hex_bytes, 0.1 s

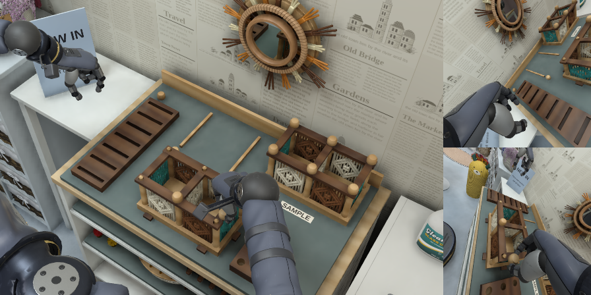R 19 961 640, 0 100 0, -40 0 92, 9, tips 15 29 124, 15 62 125, 6 45 63, -10 42 57, -21 41 51. L -312 914 955, 0 100 0, -85 0 -53, 21, tips 15 -22 125, 15 -72 126, 6 -43 74, -10 -40 66, -21 -39 60. Base. Camera 1931, 1 76 65, 100 -1 0

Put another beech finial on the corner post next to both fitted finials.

83080882A800800800FFF800800800800800800800800800800800800800800800800800800800800800C8B800800800800800800800800800800800800800800800800800800
